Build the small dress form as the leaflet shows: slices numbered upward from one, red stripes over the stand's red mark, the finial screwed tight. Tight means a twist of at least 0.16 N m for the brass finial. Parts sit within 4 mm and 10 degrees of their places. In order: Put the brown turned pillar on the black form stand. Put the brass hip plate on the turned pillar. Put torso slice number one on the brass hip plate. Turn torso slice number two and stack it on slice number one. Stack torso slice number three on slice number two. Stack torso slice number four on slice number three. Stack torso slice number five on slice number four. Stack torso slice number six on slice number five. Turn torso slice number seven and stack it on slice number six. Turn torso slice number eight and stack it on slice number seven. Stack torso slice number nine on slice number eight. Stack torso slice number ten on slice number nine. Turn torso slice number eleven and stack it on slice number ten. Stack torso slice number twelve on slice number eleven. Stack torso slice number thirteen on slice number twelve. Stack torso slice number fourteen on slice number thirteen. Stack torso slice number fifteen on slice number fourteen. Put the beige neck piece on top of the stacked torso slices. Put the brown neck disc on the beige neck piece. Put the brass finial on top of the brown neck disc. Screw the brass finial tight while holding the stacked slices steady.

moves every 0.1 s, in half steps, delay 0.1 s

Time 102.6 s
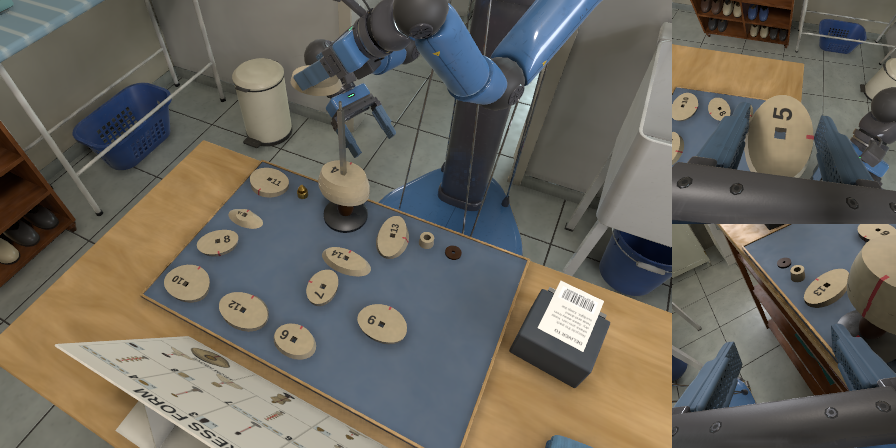C551 R515679447550554432420499440090e538674540 L486618426429562534548507588065e571637441

L552516469
L533520481
L516522491
L504514498
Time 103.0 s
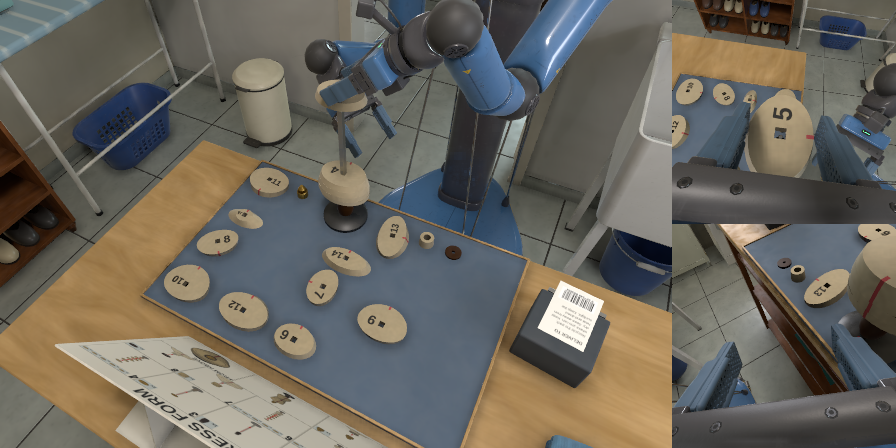C551 R515679447550554432420499440090e538674540 L495621420429561534548506587065e578641438

hold
hold
hold
hold
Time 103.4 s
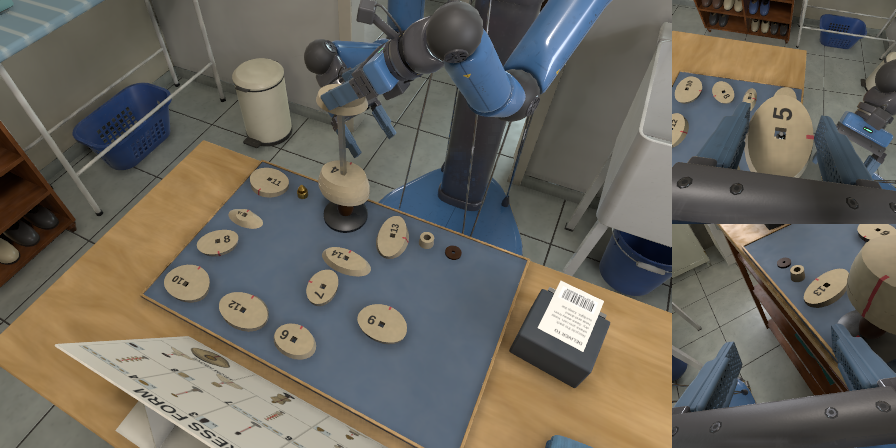C551 R515679447550554432420499440090e538674540 L495623420429562534548506587065e579642438

hold
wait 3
L504496500
L506492499
L507490497
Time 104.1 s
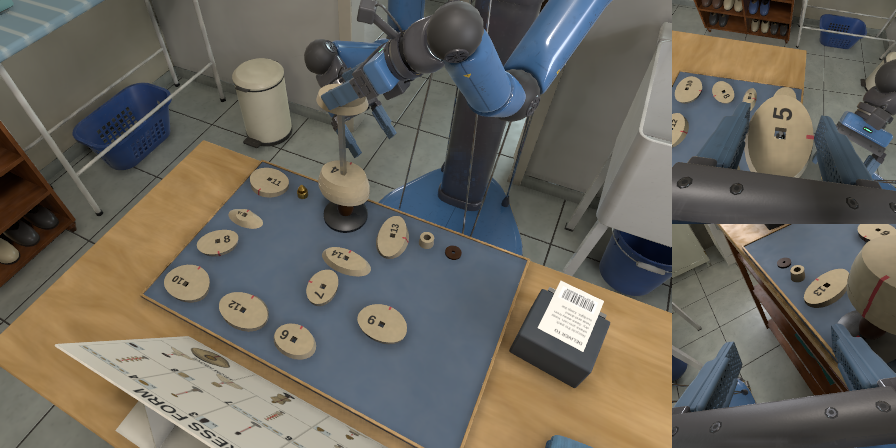C551 R515679447550554432420499440090e538674540 L496622420429562534548506587065e579642438

L507490497
hold
hold
hold
